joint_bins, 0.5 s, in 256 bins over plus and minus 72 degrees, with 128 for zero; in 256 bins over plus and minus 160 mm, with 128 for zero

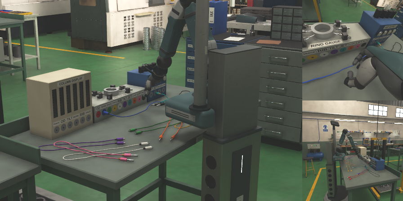R joints -2 14 144 -9 46, 457 46 89, 5 44 -90, 80 -56 -22, 13, tips 17 27 107, 17 67 107, 6 44 74. Torso joints 665. Base. Camera -1358 1534 767, 73 -62 -28, -65 -76 0

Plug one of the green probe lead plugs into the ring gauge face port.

128 128 128 128 128 35 128 128 128 128 128 128 128 128 128 128 91 128 128
